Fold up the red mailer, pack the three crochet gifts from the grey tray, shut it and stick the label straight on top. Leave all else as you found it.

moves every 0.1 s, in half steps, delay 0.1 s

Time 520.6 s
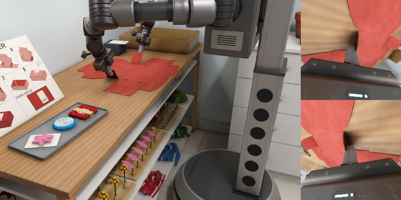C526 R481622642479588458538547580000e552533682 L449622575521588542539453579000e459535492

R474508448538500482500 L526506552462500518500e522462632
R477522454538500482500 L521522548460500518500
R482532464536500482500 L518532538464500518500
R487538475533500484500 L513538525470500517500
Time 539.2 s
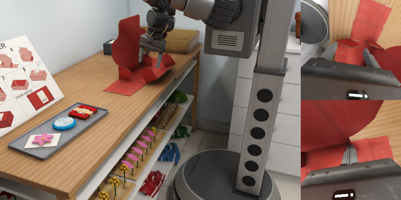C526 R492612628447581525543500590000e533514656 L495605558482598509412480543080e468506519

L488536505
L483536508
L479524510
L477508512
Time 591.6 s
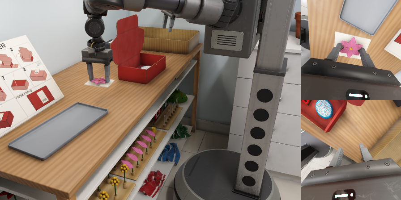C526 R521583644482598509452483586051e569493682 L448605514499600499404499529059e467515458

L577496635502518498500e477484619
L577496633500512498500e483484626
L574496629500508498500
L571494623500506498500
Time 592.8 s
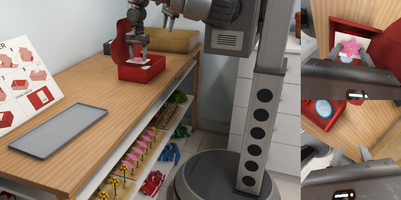C526 R521583644482598509452483586051e569493682 L483607585500600499410500543059e469514529

hold
hold
hold
L500522500
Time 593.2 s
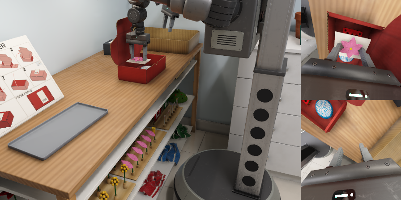C526 R521583643482598509452483586051e569493682 L483607586500600500410500543059e470515531

L498542500
L498554498
L500552498
L500546500
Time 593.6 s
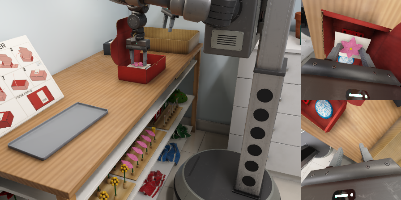C526 R521583644482598509452483586051e569493682 L483616586500600500410500543059e469520532

L500540500
L500530500
L500522500
L500512500
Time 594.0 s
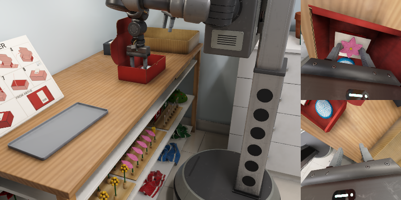C526 R521583644482598509452483586051e569493682 L483623586500600500410500543059e469527533

L500506498500500500512
L500502498
L500500500
hold
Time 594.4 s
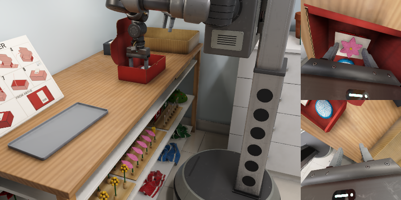C526 R521583644482598509452483586051e569493682 L483624585500600500410500543071e469528533

hold
hold
L500474500e502472498
L502444496e501454492
L502410478e495432468
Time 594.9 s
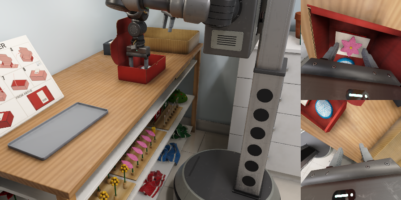C526 R521583644482598509452483586051e569493682 L482621586500600500410500543071e469526533

L502392458500506500479
L501400450500528500500
L503422451498552498500
L502446464498566498500
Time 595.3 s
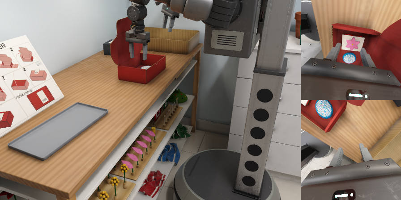C526 R521583643482598509452483586051e569493682 L483602578500600500416499554054e468512524

L501464474500570498500
L502474478500568500500e504468477
L502476478500570500500e506466479
L504474477500576500500
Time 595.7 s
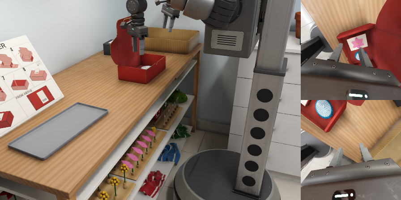C526 R521583644482598509452483586051e569493682 L483594572500600500450500587050e468504517

L502474478500578500500
L501482486500554500500
hold
hold
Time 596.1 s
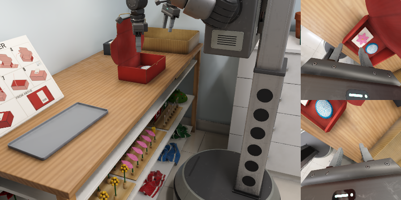C526 R521583643482598509452483586051e569493682 L483590569500600500492500600050e469498513

hold
B496500500
B484500500
B469500500
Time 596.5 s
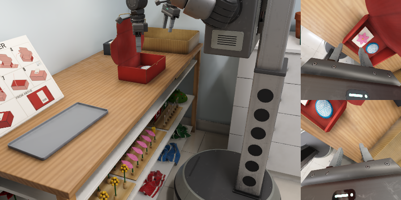C526 R522583643482598509452483586051e569493681 L484590568501600500492500600050e469498513

B462500499
B466500499
B480500499
hold
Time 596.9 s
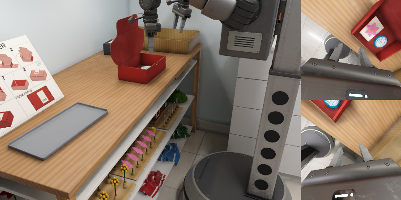C526 R537582636481598510452482586051e582493675 L499589561499600500492500600050e482498507

hold
hold
hold
hold
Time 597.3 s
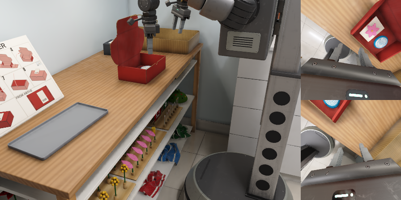C526 R535583637482598509452483586051e583493675 L497591562501600500492500600050e483498506

hold
hold
hold
hold
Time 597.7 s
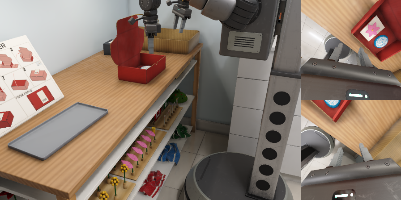C526 R535583637482598509452483586051e583493675 L498590562500600500492500600050e483498506

L504498498
R498498500500498500500 L498496498500504500500
R484496502500494498500 L484492498500524500500
R470490503499488494500 L467484495500546502500
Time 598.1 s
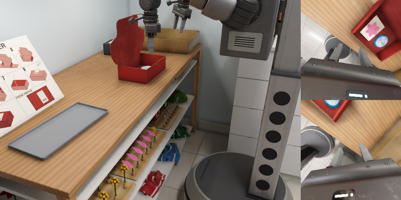C526 R535583637482598509451483586051e583493675 L497590562500600500494500600050e483498506

R460486502501482492500 L455474491500564502500
R454482503501478492500 L448468487500576502500
R448480504499476490500 L444464486500586502500
R444480506499474490500 L440464486500590504500e514464476
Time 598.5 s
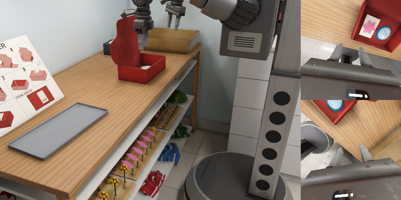C526 R527580637486599507439486578051e580493672 L488584560499600500540500592050e484495502

R442480506499472490500 L436464489500592504500
R440482506499474492500 L437466491498594502500
R438482507497474492500 L437468493498592502500
R438486505497476492500 L439474498498586504500
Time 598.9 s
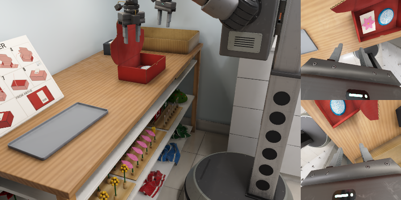C526 R515576639492600504425492566051e573491666 L475577557498600501588501548050e486488499

R442490504499478492500 L444480504498578504500
R444494504499480494500 L451486511498568502500
R444496504500482496500 L454494523498560500500
R442500502498486498500 L457500533498554500500e503512548
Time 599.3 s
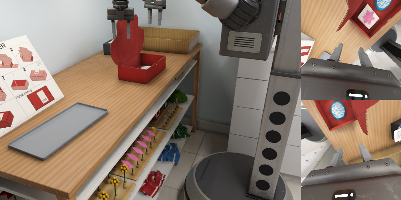C526 R503574640497600501415497553051e564491658 L464574559497600501600503498050e488485501

R442502502500488498500 L462504542498548498500e504520558
R444504502500488498500 L465504546498544498500e507524564
R452502499500490498500 L472504541498536498500e507526562
R464502498500492498500 L479500532500526498500
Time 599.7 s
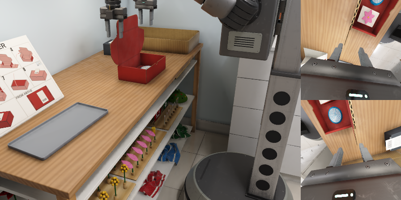C526 R491574640499600500411499545051e554493647 L456574567499600500594501465050e489489512

R482500498 L490500517500514498500
hold
R500498500
hold
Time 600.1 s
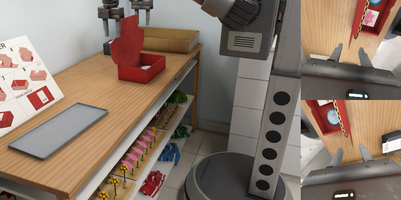C526 R488574640500600500410500543051e550495641 L454574570500600500590500457050e491491519

hold
R498518500 L500518500
R496546500498500498480 L498544498500500498480
R496558500 L496558498
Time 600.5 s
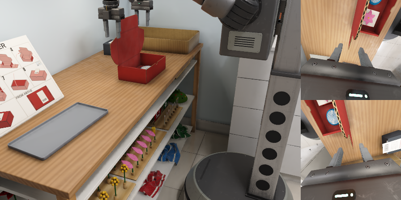C526 R487577640500600500410500543051e550496642 L455576570500600500590500457050e490492519

R496550500 L496550500
R498530500 L498532500e488526501
R502514498 L502512500e490522501
L502504498
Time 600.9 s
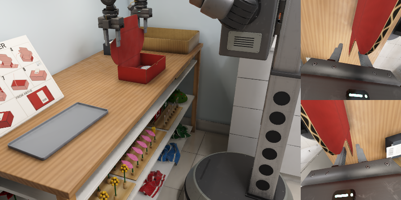C526 R487586640501600499410501543031e548502643 L454585570501600500590499457042e487498519

R502500500
L500502500498500500500
R500500500500500500470 L500500502498500500470
hold
